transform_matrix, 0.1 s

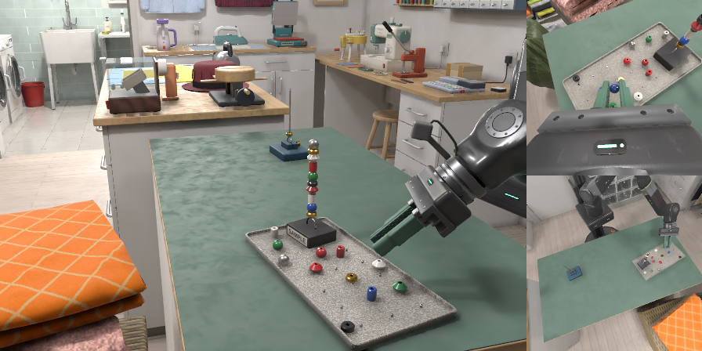R 693 240 79, 61 -36 -71, -51 -86 0, 17. Base. Camera 1128 736 407, -42 -84 -34, -89 45 0
matrix: 0.608 -0.514 0.605 0.693 -0.364 -0.858 -0.362 0.240 0.705 0.000 -0.709 0.079; gripper: 0.017
base: 0.000 0.000 0.000

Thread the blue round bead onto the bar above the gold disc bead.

matrix: 0.583 -0.571 0.578 0.675 -0.404 -0.821 -0.404 0.190 0.705 0.002 -0.709 0.090; gripper: 0.000
